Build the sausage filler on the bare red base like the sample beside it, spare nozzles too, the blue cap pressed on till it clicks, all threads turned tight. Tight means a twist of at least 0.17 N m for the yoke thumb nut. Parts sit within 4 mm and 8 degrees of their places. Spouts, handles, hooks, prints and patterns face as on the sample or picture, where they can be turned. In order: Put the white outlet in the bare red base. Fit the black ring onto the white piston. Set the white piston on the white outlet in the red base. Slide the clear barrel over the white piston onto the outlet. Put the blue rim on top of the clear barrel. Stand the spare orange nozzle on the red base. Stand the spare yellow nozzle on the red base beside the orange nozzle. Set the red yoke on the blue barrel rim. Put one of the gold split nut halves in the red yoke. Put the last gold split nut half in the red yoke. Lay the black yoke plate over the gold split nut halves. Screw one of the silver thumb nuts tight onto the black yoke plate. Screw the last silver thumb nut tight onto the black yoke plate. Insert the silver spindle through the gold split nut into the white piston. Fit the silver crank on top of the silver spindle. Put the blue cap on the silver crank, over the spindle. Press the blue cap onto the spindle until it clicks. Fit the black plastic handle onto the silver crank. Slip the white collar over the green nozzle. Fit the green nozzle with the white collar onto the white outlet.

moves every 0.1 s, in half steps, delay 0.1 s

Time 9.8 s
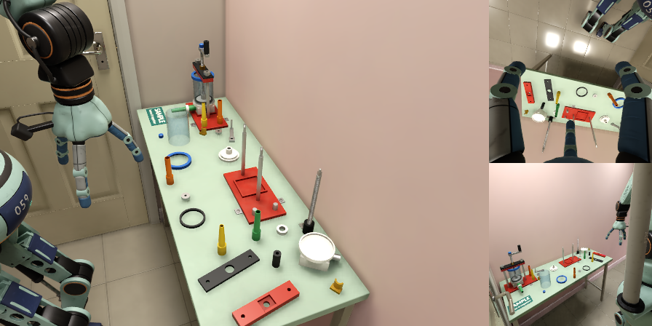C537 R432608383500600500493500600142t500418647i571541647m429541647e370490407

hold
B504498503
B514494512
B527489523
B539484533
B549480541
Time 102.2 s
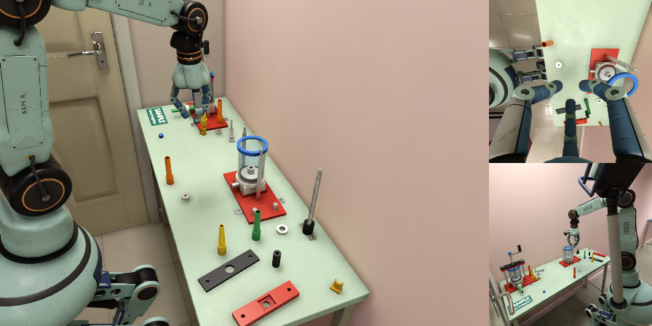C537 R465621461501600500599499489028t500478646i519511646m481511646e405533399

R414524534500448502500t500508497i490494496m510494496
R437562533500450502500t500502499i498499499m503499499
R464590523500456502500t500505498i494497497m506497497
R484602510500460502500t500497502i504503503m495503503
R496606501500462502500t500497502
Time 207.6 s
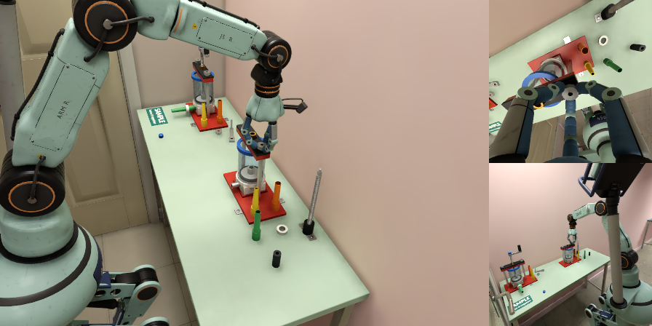C537 R516636446499600500429499429020t500482646i515509646m484509646e439548416

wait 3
R500500500500500500500t500505498i493497497m507496497
Rt500501500i499500500m500499500
Rt500498500i502501500m498501500
Rt500496500i503502500m497502500
hold
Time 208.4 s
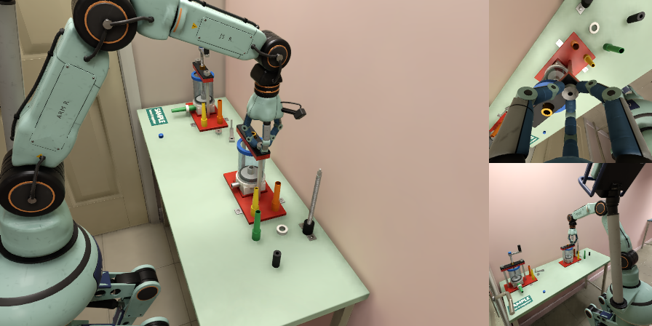C537 R516636446499600499417499444024t500480647i517510646m483510647e439547416

hold
Ri501501500m499501500
Rt500499500i501501500m499500500
R500500500500474500500i501501500m499500500
R500500500502430500500m499500500
R500500500502400500500
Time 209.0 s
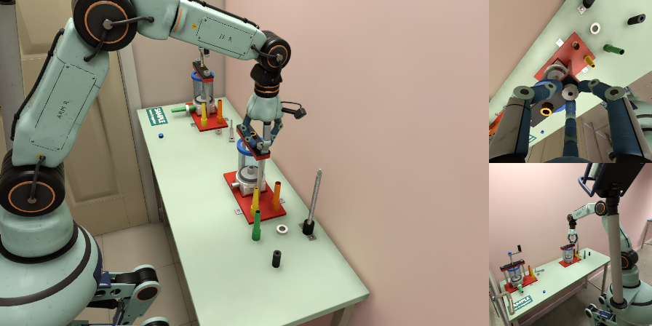C537 R516636447499600499426499432030t500477646i520512646m480512646e439547416

R500500500500390500500
R500500500500390500500
R500500500502388500500
R500500500502388500500
R500500500500390500500
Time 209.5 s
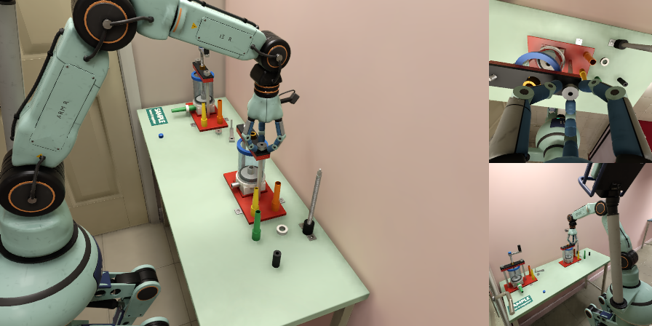C537 R516636447499600500520500402030t500477646i520512646m480512646e439547416

R500500500500390500500
R500500500500388502500
R500500500500390502500
R500500500502388500500
R500500500502388500500
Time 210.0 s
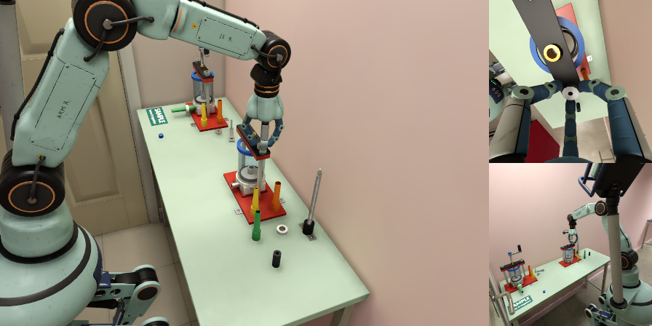C537 R516636447499600499594501467030t500477646i520512646m480512646e439547416

R500498500500388500500
R500500500500388500500
R500500500500390500500
R500500500500390502500
R500500500500388502500
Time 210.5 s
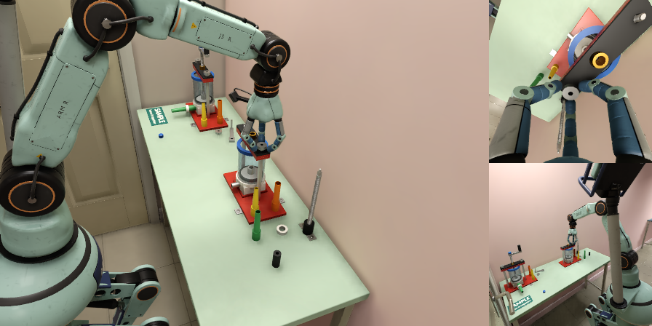C537 R516636447499600499576501565030t500477646i520512646m480512646e439547416

R500500500502388500500
R500500500502390500500
R500500500500390500500
R500500500500388500500
R500500500500390500500
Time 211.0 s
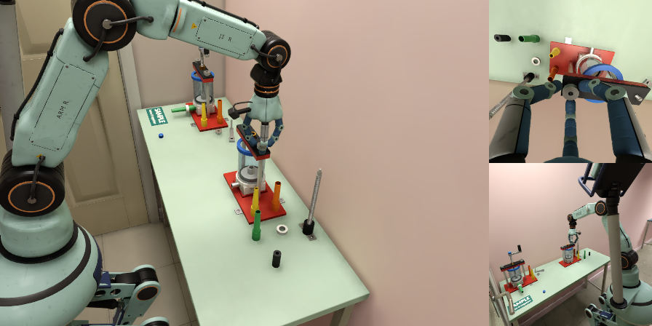C537 R516636447499600500482500598030t500477646i520512646m480512646e439547416

R500500500500390500500
R500500502500386500500
R500500500502388500500
R500500500502390502500
R500500500500390500500
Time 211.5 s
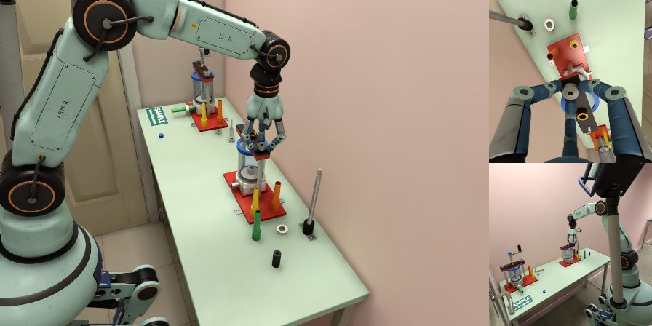C537 R516636447499600500406499534030t500477646i520512646m480512646e439547416

R500500500500416500500
R498500500500458500500
R500500500
hold
Rt500505500i496498500m504498500
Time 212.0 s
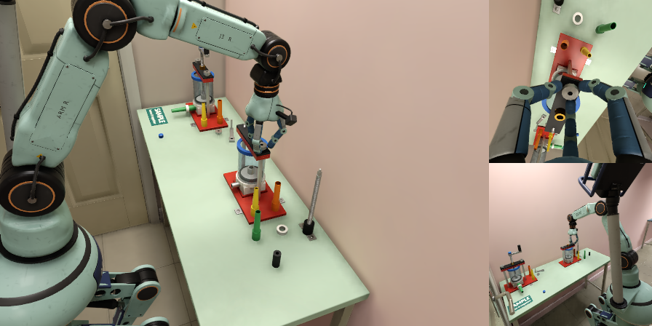C537 R516636447499600499401499485030t500477646i520512646m480512646e439547416

hold
Rm504497500
Rt500500501i496498500m504497500
Rt500501500i500499500m501499500
Rt500505498i495497498m506497497
Rt500510495i490494494m510494494
